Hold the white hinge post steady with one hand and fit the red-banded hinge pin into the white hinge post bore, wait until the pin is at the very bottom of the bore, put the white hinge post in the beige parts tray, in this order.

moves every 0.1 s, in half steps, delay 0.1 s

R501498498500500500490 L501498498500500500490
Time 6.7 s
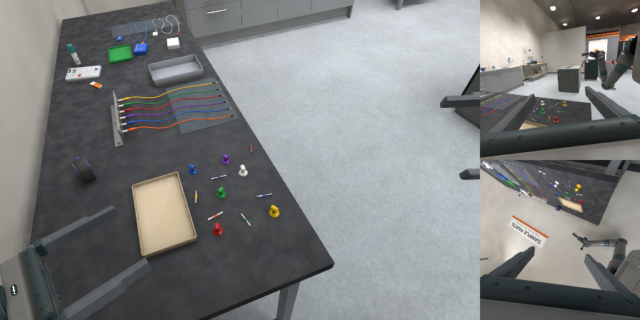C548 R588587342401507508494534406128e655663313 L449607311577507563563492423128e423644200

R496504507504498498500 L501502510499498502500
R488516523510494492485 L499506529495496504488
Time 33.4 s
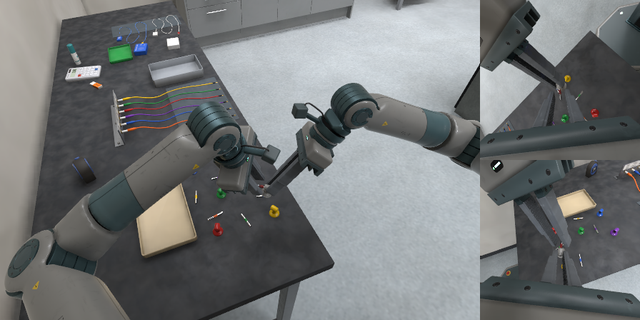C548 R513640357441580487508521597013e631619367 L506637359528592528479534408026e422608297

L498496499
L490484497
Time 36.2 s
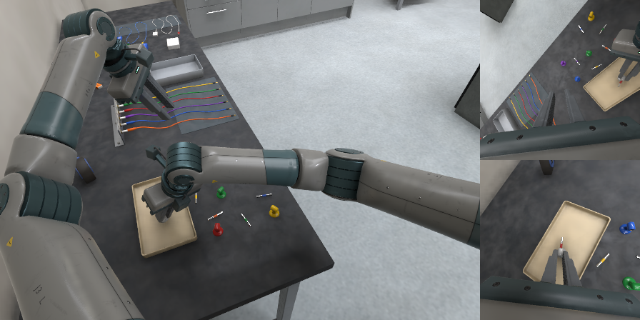C548 R441663355459590514572522566013e552619349 L449615405529592527479534408026e424582306

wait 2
R503500499500500500517
hold
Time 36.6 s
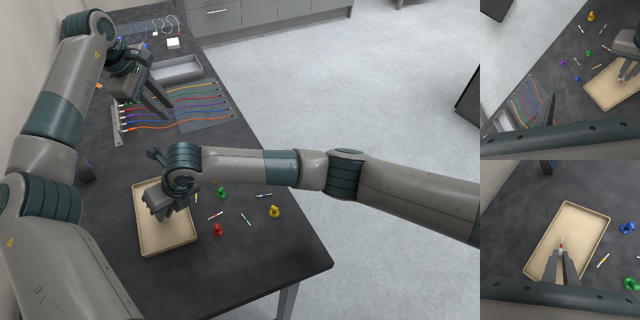C548 R441663355459590514572522566013e552619349 L449615405529592527479534408026e424582306

hold
hold
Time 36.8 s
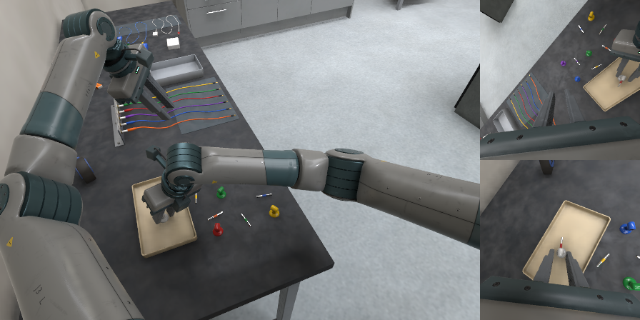C548 R441664355459590514572522566030e552619349 L449615405529592527479534408026e424582306

R507490497
R512476496
R521452492
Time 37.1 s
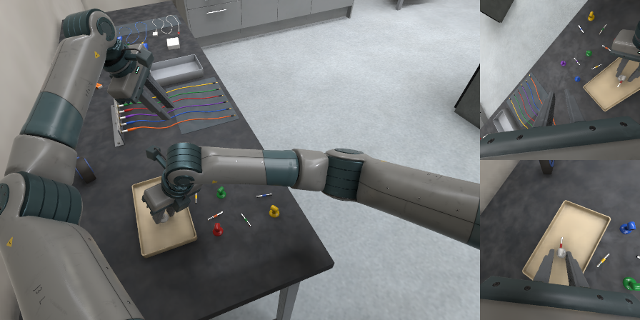C548 R441663355459590514572522566030e552619349 L449615405529592527479534408026e424582306

R531424488
R538402488e512466526
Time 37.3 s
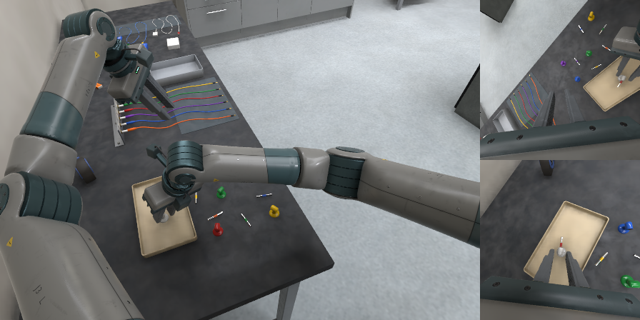C548 R442661355459590514572522566030e553618350 L449615405529592527479534408026e424582306

R539390489e510460527
R535394488
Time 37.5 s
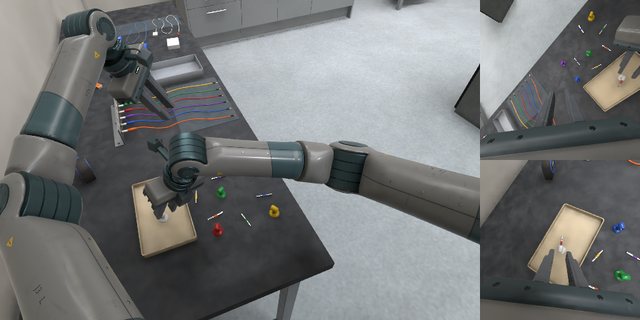C548 R445654354459590514572522566030e555615353 L449615405529592527479534408026e424582306

R531408488
R522432490
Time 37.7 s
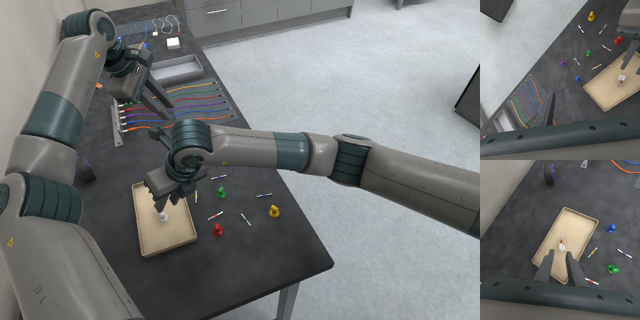C548 R448645353459590514572522566030e555612355 L449615405529592527479534408026e424582306

R515460495
R508480498
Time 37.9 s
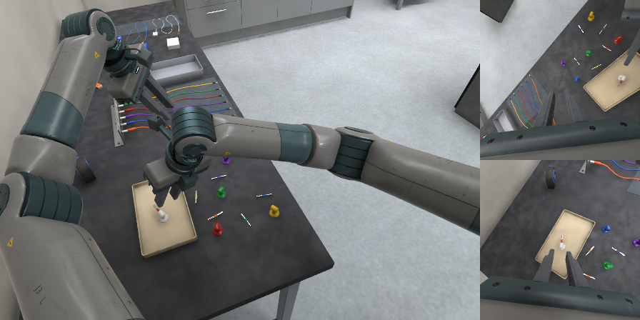C548 R450639352459590514572522566030e556609356 L449615405529592527479534408026e424582306

hold
hold
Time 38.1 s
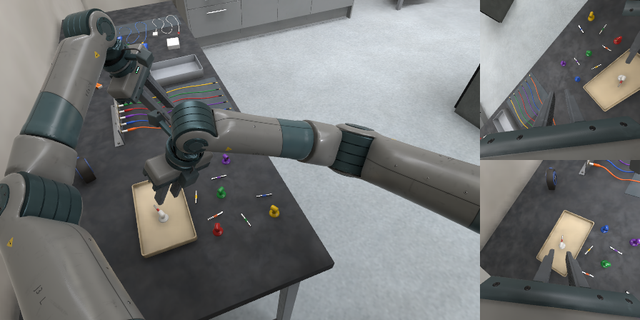C548 R450637352459590514572522566030e556608357 L449615405529592527479534408026e424582306

hold
hold
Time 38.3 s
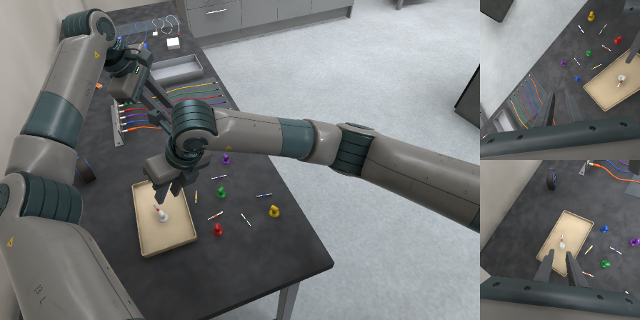C548 R451637352459590514572522566030e556608357 L449615405529592527479534408026e424582306

hold
hold
hold
R505498499
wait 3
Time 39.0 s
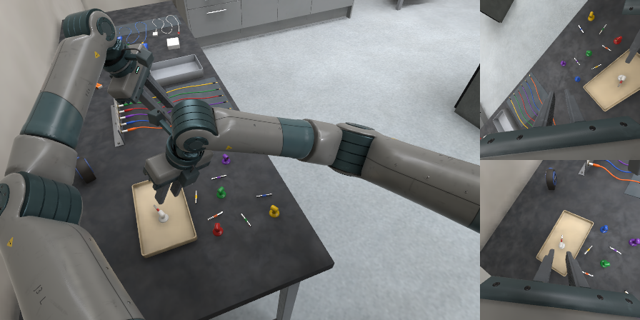C548 R451637352459590514572522566030e556608357 L449615405529592527479534408026e424582306

hold
hold
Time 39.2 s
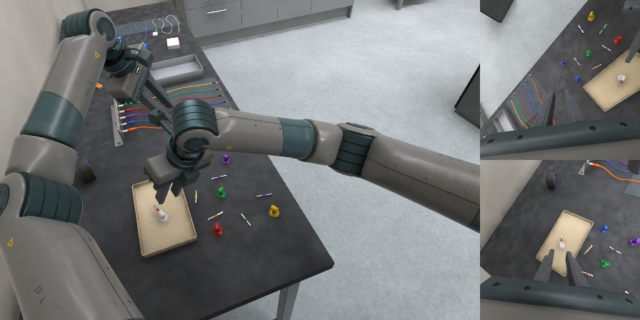C548 R451637352459590514572522566030e556608357 L449615405529592527479534408026e424582306

hold
hold
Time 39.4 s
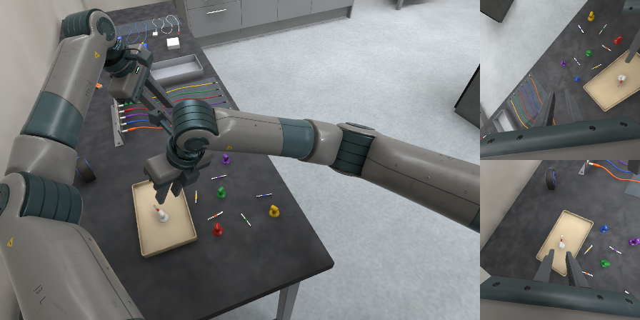C548 R451637352459590514572522566030e556608357 L449615405529592527479534408026e424582306

hold
hold
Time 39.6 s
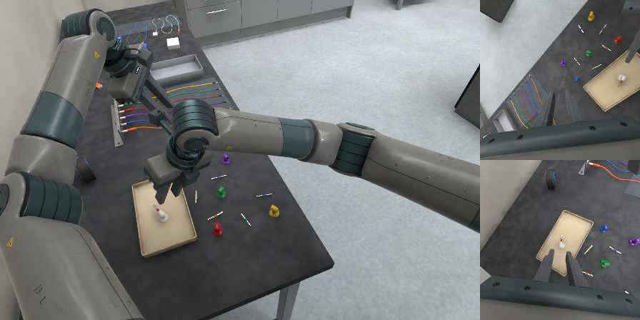C548 R451637352459590514572522566030e556608357 L449615405529592527479534408026e424582306

hold
hold
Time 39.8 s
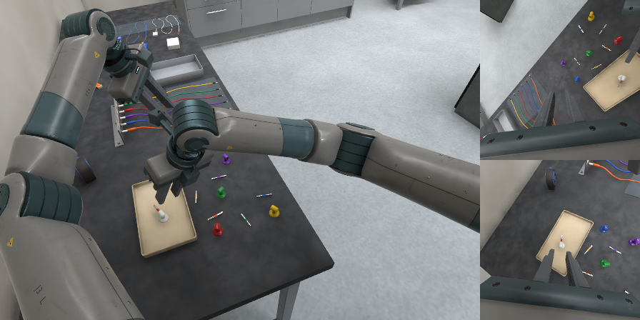C548 R451637352459590514572522566030e556608357 L449615405529592527479534408026e424582306

hold
hold
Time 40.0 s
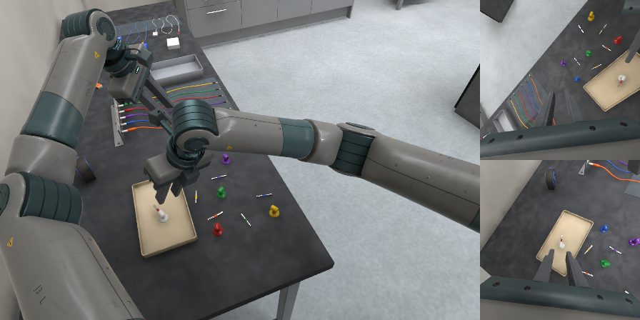C548 R451637352459590514572522566030e556608357 L449615405529592527479534408026e424582306

hold
hold
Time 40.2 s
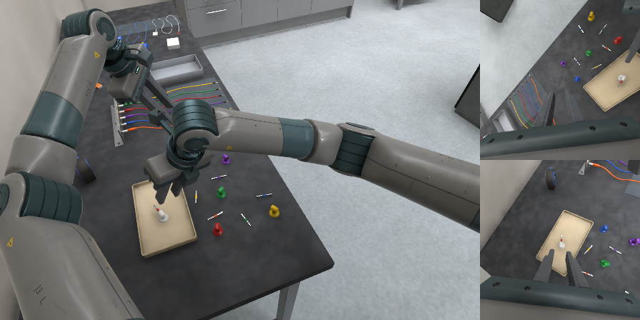C548 R451637352459590514572522566030e556608357 L449615405529592527479534408026e424582306

hold
hold
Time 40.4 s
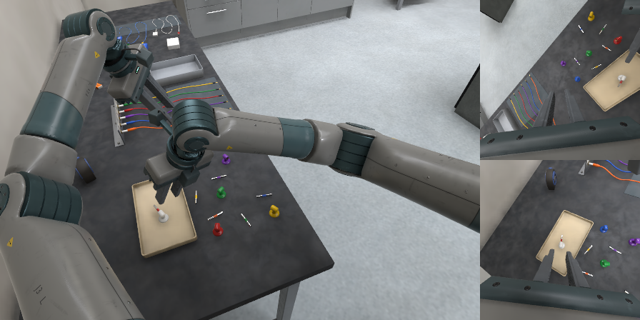C548 R451637352459590514572522566030e556608357 L449615405529592527479534408026e424582306

done
